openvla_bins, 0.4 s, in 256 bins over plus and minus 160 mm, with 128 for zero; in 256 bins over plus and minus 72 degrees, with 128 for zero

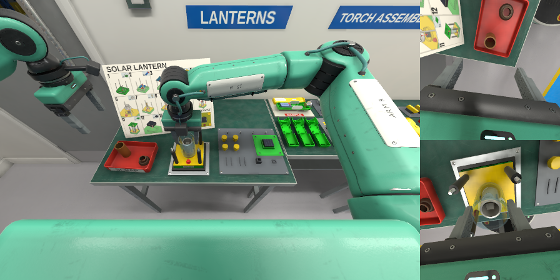R -82 1 496, -1 61 79, 100 0 1, 57. L -359 -68 428, 0 61 79, 1 79 -61, 90. Base. Head 0 52. Camera 513, 0 -61 -79

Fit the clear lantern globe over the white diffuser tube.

128 131 131 128 128 128 125 128 128 128 128 128 128 208 128 128 128 128 128
